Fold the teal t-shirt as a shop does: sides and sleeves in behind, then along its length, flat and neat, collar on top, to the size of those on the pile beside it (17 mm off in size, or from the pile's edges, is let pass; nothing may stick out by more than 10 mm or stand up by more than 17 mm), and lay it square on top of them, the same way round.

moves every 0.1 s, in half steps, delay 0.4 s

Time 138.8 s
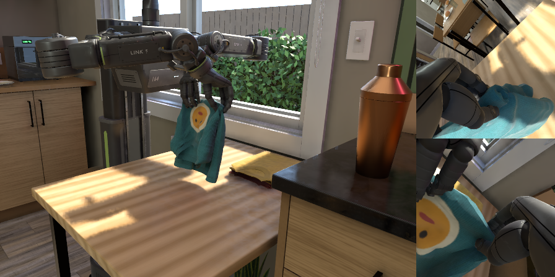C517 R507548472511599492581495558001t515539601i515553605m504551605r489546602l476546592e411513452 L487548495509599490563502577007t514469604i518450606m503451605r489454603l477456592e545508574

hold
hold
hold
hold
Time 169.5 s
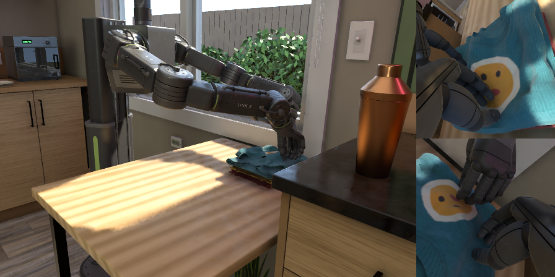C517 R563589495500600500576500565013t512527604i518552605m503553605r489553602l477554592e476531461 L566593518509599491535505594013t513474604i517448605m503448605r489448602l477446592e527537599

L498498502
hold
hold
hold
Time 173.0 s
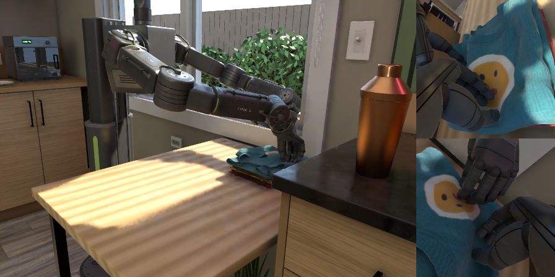C517 R564592496500600500576500565013t512527604i518552605m503553605r489553602l477554592e477533462 L567595518509599491535505594013t513474604i517448605m503448605r489448602l477446592e526538598

hold
L498500502
L498500502
hold
L496500502i499500500
hold
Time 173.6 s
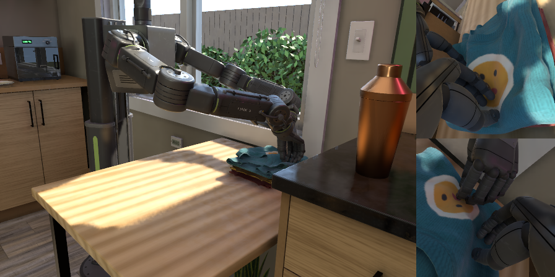C517 R564592496500600500576500565013t512527604i518552605m503553605r489553602l477554592e477533462 L567595518509599491535505594013t513474604i518448605m503448605r489448602l477446592e526538598

hold
L498500504t500499500
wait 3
Li501499500
hold
Lt500501500
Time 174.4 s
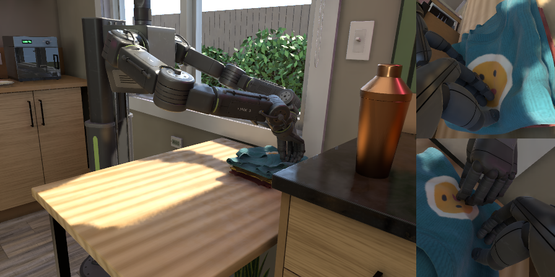C517 R564592496500600500576500565013t512527604i518552605m503553605r489553602l477554592e477533462 L567596518509599491535505594012t513473604i517448605m503448605r489448602l477446592e526538598

R496500500
R494500498
R492500496
R490500496
R488500494 Li500500501
R488500492
R486500490 Li499501500
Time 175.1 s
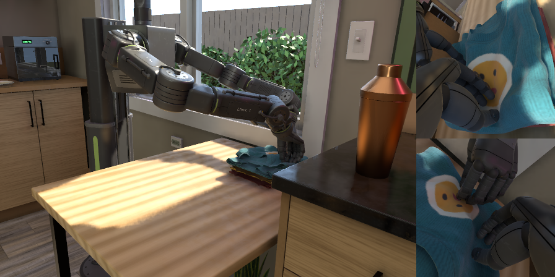C517 R563593495500600500576500565013t512527604i518552605m503553605r489553602l477554592e476533461 L567596518509599491535505594013t513473604i518447605m503448605r489448602l477446592e526538598

R484500490t501499500
R482500488
R482500488t501499501 Lt500500501
R480500486
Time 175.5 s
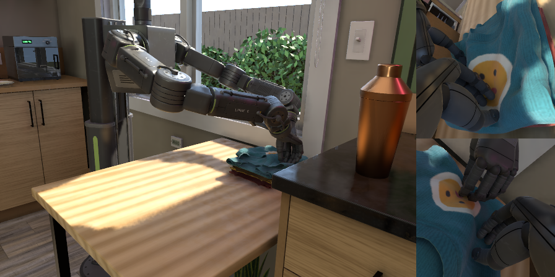C517 R562593494500600500576500565013t512527604i518552605m503553605r489553602l477554592e475533460 L567596518509599491535505594013t513473604i518448606m503448605r489448602l477446592e526538598

R480498488
R480498488500502500500 Li501500500
R482498488 Lt500501500
R484498490t499500499
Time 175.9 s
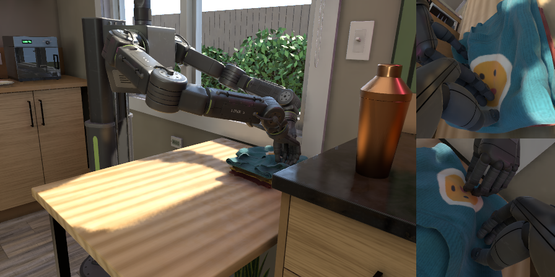C517 R559593491500600500576500565014t513526604i518552605m503553605r489553602l477554592e472533458 L567596518509599491535505594013t512473605i517448605m503448605r489448602l477446592e526538598

R488498492 Lt500501499
R490498496
R492500498 Li500499500
hold
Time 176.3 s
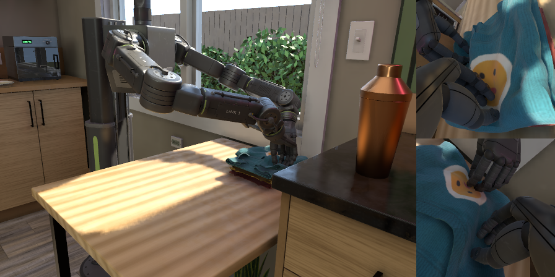C517 R556593489500600500577500564013t513527605i518552605m503553605r489553602l477554592e469532456 L567596518509599491535505594012t513473605i518448605m503448605r489448602l477446592e526538598

hold
R498498502t500499501
Rt501502500i500498500m500499500r500495500l500496500
Rt501508498i500495499m500498499r500494500l500495500
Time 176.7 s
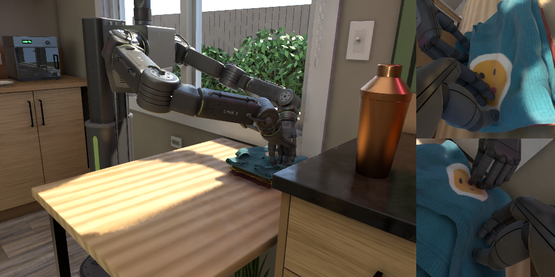C517 R554593488500600500577500564013t512527604i518552605m503553605r489553602l477554592e467532455 L567596518509599491535505594013t513473604i518448605m503448605r489448602l477446592e526538598

Rt501512496i500493498m500496499l500495500 Lt500500501
Rr500497500l500496500
Rr500498500
Rt500499501i500499500
Rt500496502i500501501
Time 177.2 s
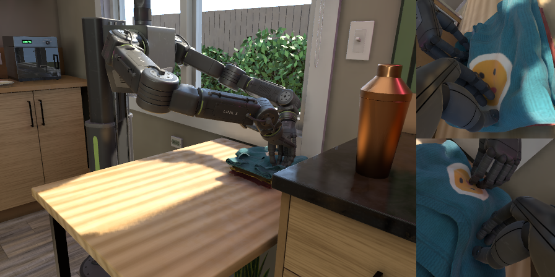C517 R554593487500600500577500564007t513531603i518550605m503551605r489548602l477550592e467532455 L567596518509599491535505594013t513474604i518448605m503448605r489448602l477446592e526538598

Rt500489503i500505501m500504501r500507500l500506500
Rr500507500 Lt500501499
Rm500503501l500506500
hold
hold
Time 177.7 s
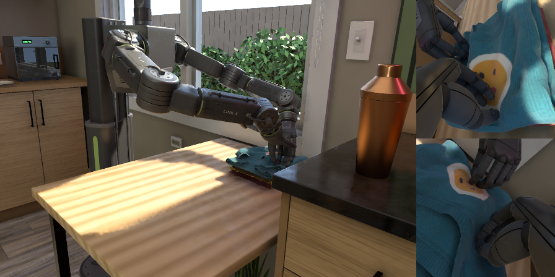C517 R554593487500600500577500564000t513536602i518547604m503549604r489546602l477547592e467532455 L567596518509599491535505594013t513473605i518448605m503448605r489448602l477446592e526538598

hold
hold
Lt500497500i500503500m500501500r500505500l500505500
Lt501491498i499505498m500502499
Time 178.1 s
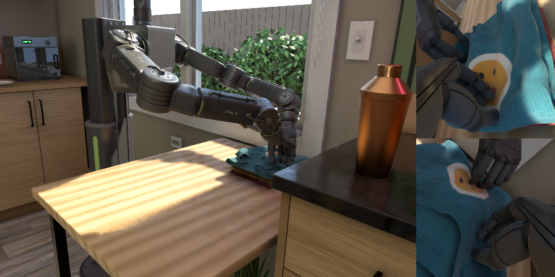C517 R554593487500600500577500564013t513527604i518551605m503552605r489553602l477554592e467532455 L567596518509599491535505594013t513474604i518448605m503448605r489448602l477446592e526538598

Lt501486496i499508498m500504499r500505500
Lt501491497i499506498r500503500l501503500
Lt500498500i500502500m500502500r500502500
Lt500503501i500499500r500502500l500502500
Lt500504502i500499501r500502500l500502500
Lt500504502r500502500
